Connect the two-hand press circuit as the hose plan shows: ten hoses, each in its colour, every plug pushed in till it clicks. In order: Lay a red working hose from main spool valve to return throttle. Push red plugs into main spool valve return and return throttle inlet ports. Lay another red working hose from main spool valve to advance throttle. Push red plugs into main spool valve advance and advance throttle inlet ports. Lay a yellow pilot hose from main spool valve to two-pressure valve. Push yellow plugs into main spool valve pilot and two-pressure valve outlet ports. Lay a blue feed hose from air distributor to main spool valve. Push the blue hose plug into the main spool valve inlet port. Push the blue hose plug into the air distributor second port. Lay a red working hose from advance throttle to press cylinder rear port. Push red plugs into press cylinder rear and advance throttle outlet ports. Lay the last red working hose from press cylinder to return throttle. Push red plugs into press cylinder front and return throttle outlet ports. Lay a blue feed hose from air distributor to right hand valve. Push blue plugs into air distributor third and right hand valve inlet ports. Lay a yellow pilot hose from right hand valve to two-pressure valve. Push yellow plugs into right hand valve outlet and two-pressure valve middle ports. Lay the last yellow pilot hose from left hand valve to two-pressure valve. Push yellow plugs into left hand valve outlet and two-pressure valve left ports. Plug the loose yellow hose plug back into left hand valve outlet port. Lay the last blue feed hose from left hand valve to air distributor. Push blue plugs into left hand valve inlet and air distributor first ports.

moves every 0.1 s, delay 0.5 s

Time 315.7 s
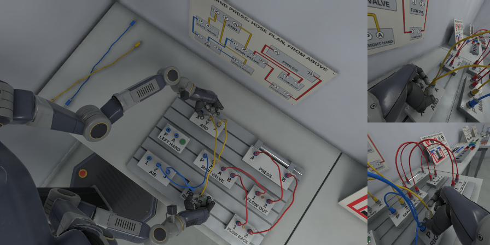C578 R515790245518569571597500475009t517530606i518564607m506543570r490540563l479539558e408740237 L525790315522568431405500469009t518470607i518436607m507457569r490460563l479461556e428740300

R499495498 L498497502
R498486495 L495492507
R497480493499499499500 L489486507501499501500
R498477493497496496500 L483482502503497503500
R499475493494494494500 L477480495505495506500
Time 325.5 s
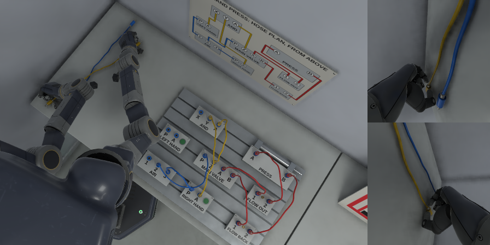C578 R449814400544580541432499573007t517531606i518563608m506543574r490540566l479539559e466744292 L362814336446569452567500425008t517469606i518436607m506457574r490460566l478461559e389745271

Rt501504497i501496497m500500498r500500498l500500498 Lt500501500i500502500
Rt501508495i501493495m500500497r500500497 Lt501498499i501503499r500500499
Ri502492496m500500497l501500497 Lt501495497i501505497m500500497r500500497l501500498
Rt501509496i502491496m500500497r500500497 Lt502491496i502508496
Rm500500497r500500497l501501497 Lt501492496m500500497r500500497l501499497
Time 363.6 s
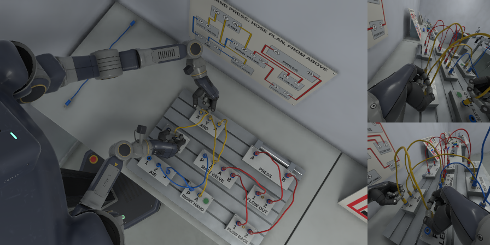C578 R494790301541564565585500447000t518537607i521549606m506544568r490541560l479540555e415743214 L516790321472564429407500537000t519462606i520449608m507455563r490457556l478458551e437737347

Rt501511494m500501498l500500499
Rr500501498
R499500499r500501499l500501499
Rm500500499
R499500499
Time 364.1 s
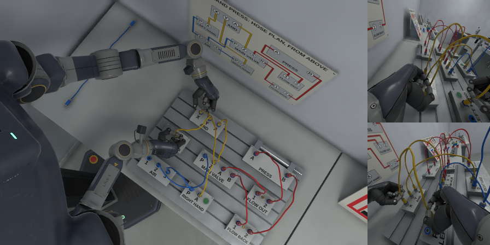C578 R494790301541564565585500447000t518537607i520548606m506545565r490542558l478541552e415743214 L516790321472564429407500537000t519462606i519449608m507455564r490457556l478458551e437737347

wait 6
Rt501508496i501495497m500499501r500500501l501499501 Lt499498499i501502498m500500501r500501502l500500501
Rt500500498i499506500m500498504r500498504l501498503 Lt499504500i500493499m499499504r500502504l500501503
Rt500492500i498516501m500497508r500498508l501498505 Lt498509502i498486500m499501505r500501506l501502507
Rt500490500i498517502m500499506r500499504l501498507 Lt499510501i498486500m500502508r500502507l500501504
Rt499490500i498514501m500500504r500500502 Lt499508500i498490500
R500499499t500496500i499506500m500501505r500500502 Lm500500505r500501503l500500502
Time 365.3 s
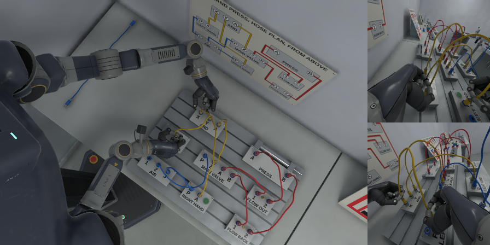C578 R494790300541564565585500447000t518537607i520548606m506545563r490543556l478542551e415743214 L516790321472564429407500537000t519462606i519449608m507455564r490457556l478458551e437737347

Rt500499500i500501500 Lt500501499i500499500r500500502
Rr500500502l500500501
Rr500500502
Ll501500501
R498495496r500499501 L501496503
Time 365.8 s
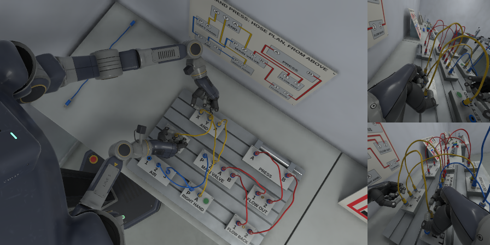C578 R493790300541564565585500447014t517526606i517568607m506543571r490541563l479539559e415743214 L516790321472564429407500537013t517473607i517433608m506457573r490460565l478460557e437737347

R496489491 L503491509
R499479494 L502487512502499500500
R506468502 L498484512504497500500l500501500
R514461510 L495481511507494499500
R520458515 L492478511509491499500
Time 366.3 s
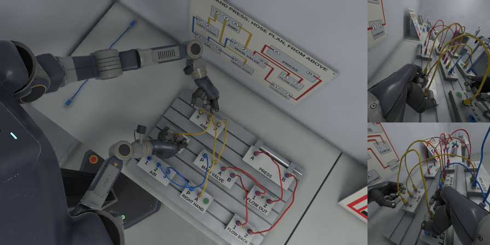C578 R493789300541564565585500447013t517527606i518567608m506543574r490541566l479539560e414743213 L516789322472564429407500537013t517473606i517433608m506456574r490460566l479460559e437737347

R521460516498499497500e514511522 L490475510511490498500
R518465515495496493500e517511519 L488474509511490498500
R516467514492494490500e520511513 L484475507511490499500
R515467512491493487500e522510510 L480477506511490499500
R513466509490493486500 L476484502511491499500
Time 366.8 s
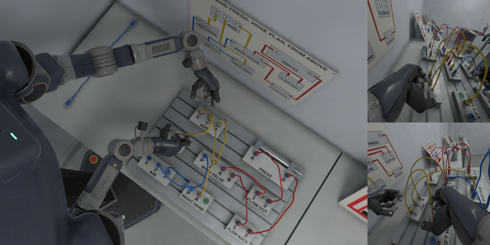C578 R499771303541564565585500447013t517527606i518567608m506543574r490540566l479539560e414743217 L515780329478572434404498529013t517473606i517433608m506456574r490460566l479461559e429740350

R510464506490492486500 L471492497511491499500
R507462501490492486500 L470499493512491499500
R505459497490492486500 L470504490512491499500
R503453492491492485500 L472508488511491499500
R498455486491493485500i500504498 L474510488511491498500
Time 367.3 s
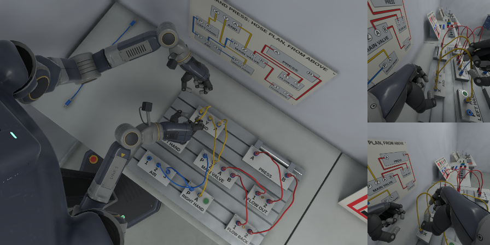C578 R508752310547566559587475458013t517527606i518567608m506543574r490540566l479539560e424749225 L506769334493585448400497508013t517473606i517433608m506456574r490460566l479461559e413747344

R493465485490493486500i500501500 L476511488512491499500
R493469484489492486500 L479511489512490499500
R494474485489492486500 L481511490512490499500
R493477487490493487500 L482510491512491499500e482483442
R493480488491494488500 L484509492510492499500
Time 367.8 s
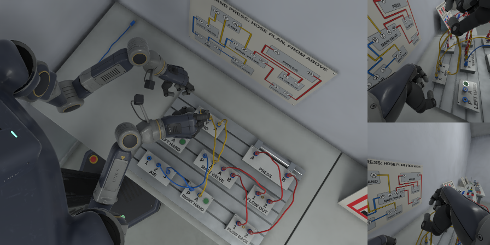C578 R510732308556564553582447478013t517527606i518567608m506543574r490540566l479539560e431751223 L491771330504594467401500488013t517473606i517433608m506456574r490460566l479461559e398754317

R494482489492495490500 L486507493508493500500e482483467
R496488494495496493500 L491505495506496500500e486489484
R499496498 L496502498e493496495
hold
hold
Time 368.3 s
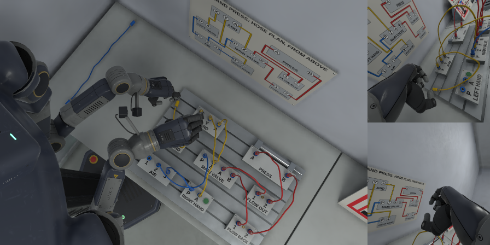C578 R507717300564559549567426502013t517527606i518567608m506543574r490540566l479539560e428750214 L481777326511599489405507471013t517473606i517433608m506456574r490460566l479461559e388747285

R499500500
hold
hold
Le496502508
Le493504514
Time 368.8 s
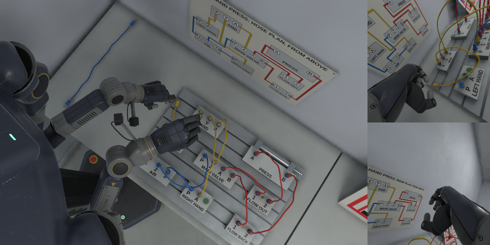C578 R507714299566557549562422508013t517527606i518567608m506543574r490540566l479539560e426749213 L479778325511599495406508468013t517473606i517433608m506456574r490460566l479461559e384744281

Le493504513
hold
hold
hold
hold
